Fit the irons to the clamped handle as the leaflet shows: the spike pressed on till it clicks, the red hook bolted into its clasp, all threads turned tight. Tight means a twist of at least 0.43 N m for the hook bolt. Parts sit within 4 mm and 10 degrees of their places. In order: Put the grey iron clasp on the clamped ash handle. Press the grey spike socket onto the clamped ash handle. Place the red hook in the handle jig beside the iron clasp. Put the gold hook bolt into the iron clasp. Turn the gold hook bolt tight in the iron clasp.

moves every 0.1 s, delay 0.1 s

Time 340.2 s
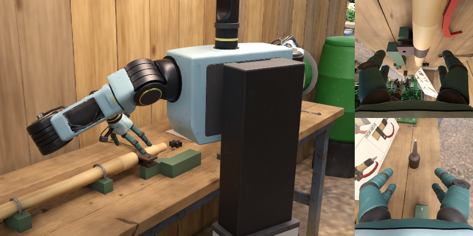C517 R561639693547561563582497442081t519451631i519549631m481549631r481451631e598559646 L462636616537583543424500565112t519564631i519436631m481436631r481564631e420593518

R518529520521506488500
R515522516514504492500
R510514511508503496500
R506507507504501499500
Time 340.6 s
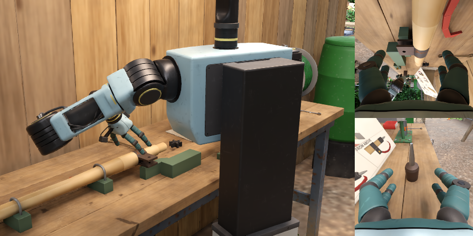C517 R568649700559538571577498437081t519451631i519549631m481549631r481451631e586571647 L462636616537583543424500565112t519564631i519436631m481436631r481564631e420593518

R503503503
hold
hold
R500499499
hold
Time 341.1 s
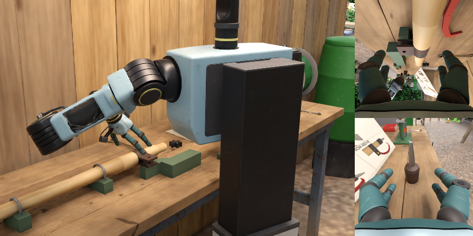C517 R569650701560536572577500436081t519451631i519549631m481549631r481451631e585573647 L462636616537583543424500565112t519564631i519436631m481436631r481564631e420593518

hold
hold
hold
R501499500 L500500499
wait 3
R503504505t500505500i500494500m500494500r500506500 L500499499
R506509511501500500500t500504500
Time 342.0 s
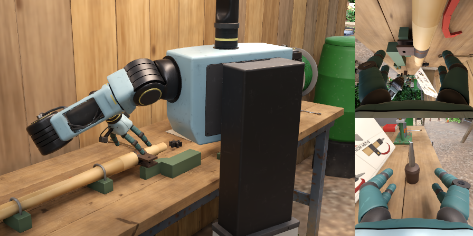C517 R569650702560536572577500436081t519451631i519549631m481549631r481451631e585573647 L461636616537582543424500565112t519564631i519436631m481436631r481564631e420593518

R511516518t500519499i500471497m500471497r500529497
R515521523t500504500i500495500m500495500r500505500
R518522523t500504500i500498500m500498500r500502500
R518520521
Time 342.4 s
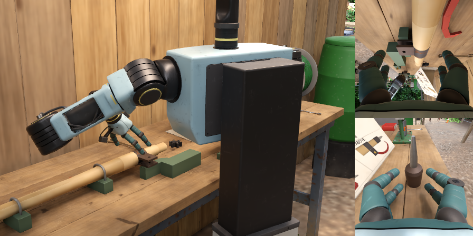C517 R572656708560536572577500436054t519463631i519533631m481533631r481467631e583577646 L461636616537583543424500565112t519564631i519436631m481436631r481564631e420593518

R514514515
R509509509
Ri500501500m500501500r500499500
hold
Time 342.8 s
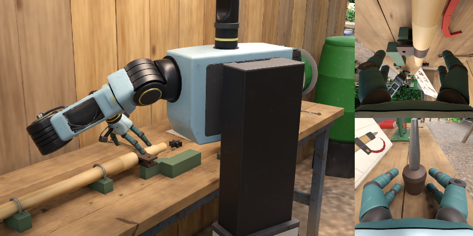C517 R576661713560536572577500436058t519462631i519537631m481537631r481463631e582581645 L461636616537583543424500565112t519564631i519436631m481436631r481564631e420593518

hold
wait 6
Rt500511500i500489500m500489500r500511500
Rt500512500i500488500m500488500r500512500
Rt500512500i500488500m500488500r500512500
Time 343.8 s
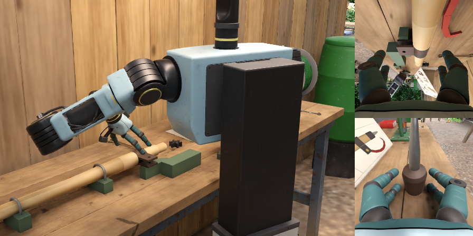C517 R576661713560536572577500436055t519465631i519536631m481536631r481464631e582581645 L461636616537583543424500565112t519564631i519436631m481436631r481564631e420593518

Rt500504499i500494499m500494499r500506499
Rt500517494i500473491m500473491r500526491
Rt500532485i500453474m500453474r500546474
Rt500539478i500446461m500446461r500553461
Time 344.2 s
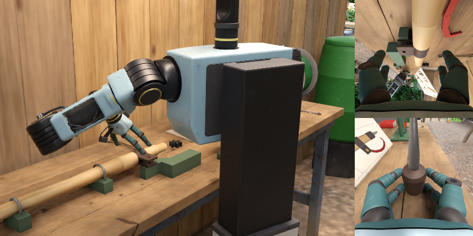C517 R577661713560536572577500436039t519473631i519528631m481528631r481473631e582581645 L461636616537583543424500565112t519564631i519436631m481436631r481564631e420593518

Rr500552462
Rt500535481m500446460
Ri500448461
Rt499533482i500449462
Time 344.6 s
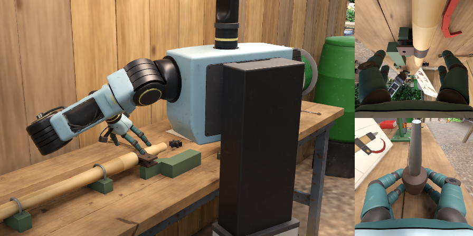C517 R576660713560536572577500436031t519478629i519525630m481527631r481475630e582581645 L461636616537582543424500565112t519564631i519436631m481436631r481564631e420593518

hold
hold
R501498499
R500493499
R497483498497503501500
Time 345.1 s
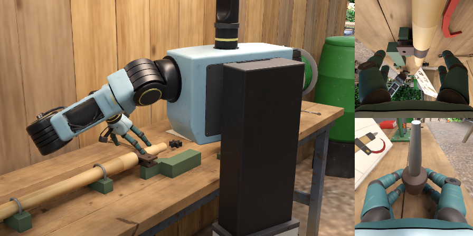C517 R577660713560536572577500436031t518477629i519525630m481527631r481475630e582581645 L461636616537582543424500565112t519564631i519436631m481436631r481564631e420593518

R492473497494506503500
R481468493488511507500t500523488i500461471m500447458r500552461
R469467489482514511500t500514494i500474483m500452468r500547469
R454473482477515516500t500511497i500479488m500456474r500544475
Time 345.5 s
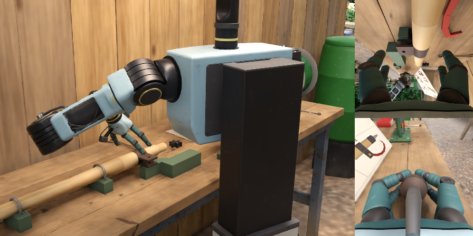C517 R574654713562542566573498432006t519488625i519510626m481526630r481475630e584576646 L461636616537583543424500565112t519564631i519436631m481436631r481564631e420593518

R444481476473513520500t500508498i500482490m500459477r500541478
R437490472471510523500t500505499i500485492m500463481r500537482
R435494470471507525500t499502500i500489495m500467485r500533485
R434498468471503527500t499499501i500494497m500471488r500529488
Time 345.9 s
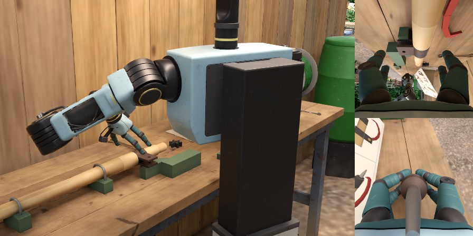C517 R558648705559570540563491423007t519488627i519511627m481526630r481474630e581570647 L461636616537583543424500565112t519564631i519436631m481436631r481564631e420593518

R435499467472500529500t499498501i500497499m500474490r500526490
R436499466473498530500t500496502i501500500m500477492r500523492
R438499466473497531500i500502501m500479493r500522493
R440499466474496531500t500497501i500503501m500480493r500521493
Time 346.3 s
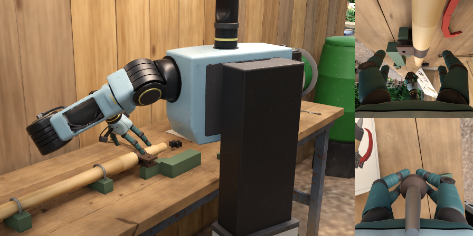C517 R536649694535593512565485426011t518485628i519512628m481526630r481473630e577571647 L461636616537583543424500565112t519564631i519436631m481436631r481564631e420593518

R442500465475496532500t500502498i500496497m500481494r500520494
R444500464476496533500i500495497m500482494r500519494
R446502463477496533500t500505497i500490495m500478492r500523492
R450504463479497531500t500506498i500488494m500474490r500528490
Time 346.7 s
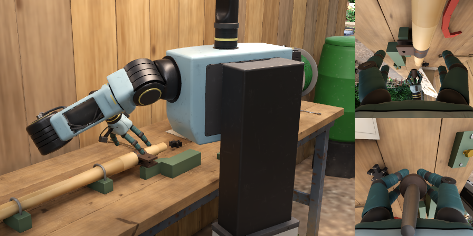C517 R515650682501599483573488433014t519484628i519514628m481526630r481473630e574575646 L461636616537583543424500565112t519564631i519436631m481436631r481564631e420593518

R455507464482498527500t500509496i500483491m500469486r500533486
R465507470487499520500t500510496i500482491m500467485r500535485
R475506476492500513500t500508497i500484492m500468486r500534485
R485503484i500486493m500469487r500532487
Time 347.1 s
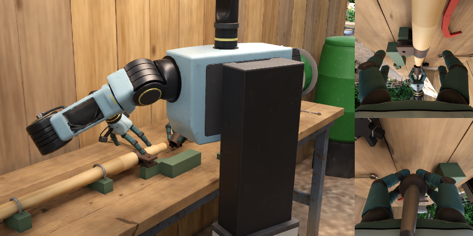C517 R499652670473588462578497437010t519485627i519512627m481525630r481473630e572582644 L461636616537583543424500565112t519564631i519436631m481436631r481564631e420593518

R493501490499500504500t500506498i500487494m500471489r500531488
Rt500505498i500488494m500472489r500530488
R500499498500500501500i500489495m500473490r500529489
Rt500504499i500490495m500474490r500528489
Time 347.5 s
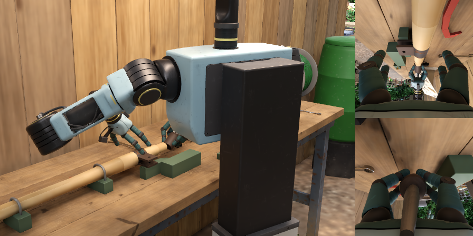C517 R495654666467585459578500437011t519485627i519512627m481525630r481473630e572585643 L461636616537582543424500565112t519564631i519436631m481436631r481564631e420593518

Rr500528490
hold
Rt499504499i500491496r500527490
Rt499503499m500475491
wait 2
Ri500492496 B503499500
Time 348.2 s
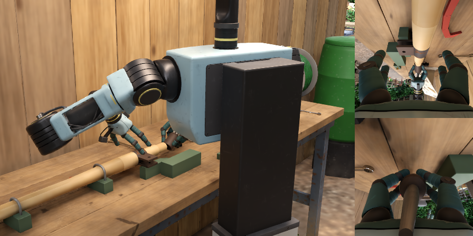C517 R495654666467585459578500437011t518485628i519512627m481525630r481473630e572585643 L461636616537582543424500565112t519564631i519436631m481436631r481564631e420593518

B513495500
B526490500
B536486500
B540485500
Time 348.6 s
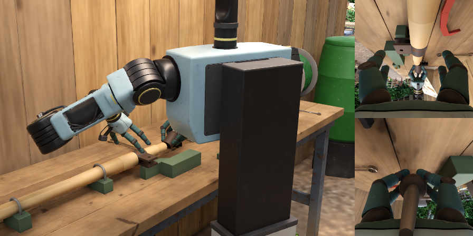C517 R494653670467585460578500437012t518485628i519512627m481525630r481473630e570585648 L460635620537582543424500565112t519564631i519436631m481436631r481564631e420593524

B537486500
B528489500
B515494500
hold
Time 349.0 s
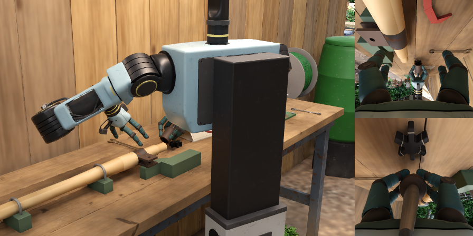C517 R491655689467585458578499437012t518485628i519512627m481525630r481473630e568585664 L457636639537583542424501565112t519564631i519436631m481436631r481564631e417593539

Rt500503499
hold
hold
Ri500492497
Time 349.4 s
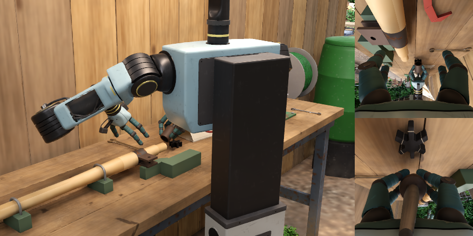C517 R492653687467585459578500437012t519485628i519512627m481525630r481473630e568585665 L458635637537582543424500565112t519564631i519436631m481436631r481564631e417593540

hold
hold
hold
Rm500476491
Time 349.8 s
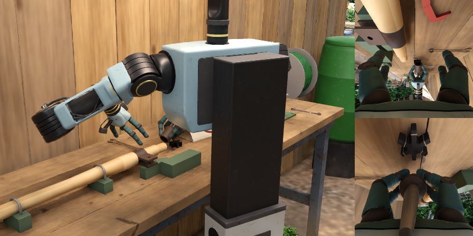C517 R491654688467585459578500437012t519485628i519512628m481525630r481473630e568585665 L458636638537583543424500565112t519564631i519436631m481436631r481564631e417593541

Ri500493497
hold
Rt500502499
R502498498
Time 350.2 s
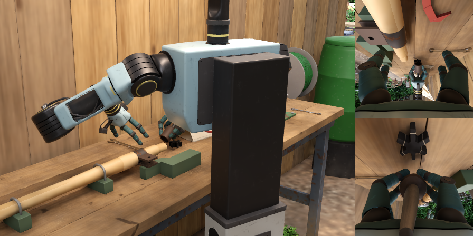C517 R491654688467585459578500437012t519485628i519512628m481525630r481473630e568585665 L458636638537583543424500565112t519564631i519436631m481436631r481564631e417593541

R503498496499500501500
R504498493497500503500
R505498489494500505500t500503499
R507497486493501507500
